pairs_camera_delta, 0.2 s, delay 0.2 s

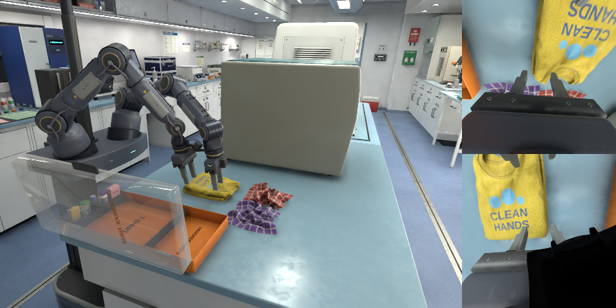R -169 99 1196, 21 92 34, -39 40 -83, 47. L -52 118 1149, 10 92 38, 29 -40 87, 48. Base. Camera 579, 2 -94 -34

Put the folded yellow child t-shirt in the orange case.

R: position x=+0 y=+13 z=+4 rotation rx=-0.1 ry=-0.2 rz=-0.2 | L: position x=+1 y=+13 z=+5 rotation rx=+0.0 ry=+0.1 rz=+0.0 | base forward=+0 left=+0 turn_left=+0.0
